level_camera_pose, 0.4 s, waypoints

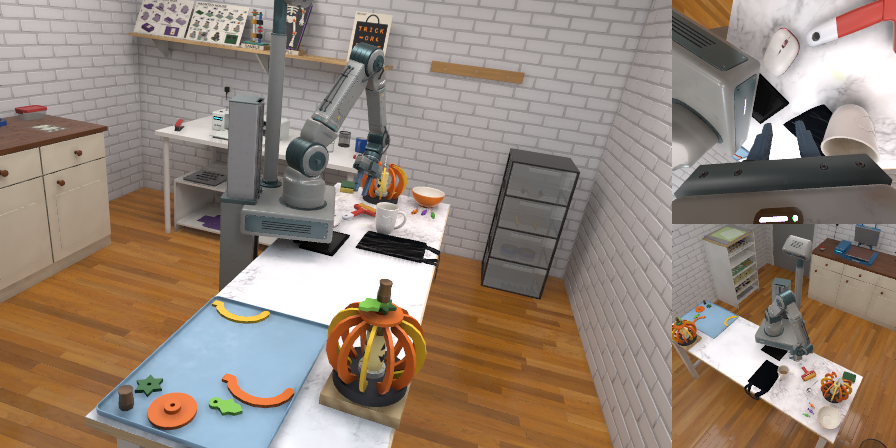R 158 583 1779, -24 82 -51, 80 46 37, 33. Base. Camera 738, 4 38 92, 99 -11 0
R540646695476582449580546537033 B500500500

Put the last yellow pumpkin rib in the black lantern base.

R547647658456581461569558544033
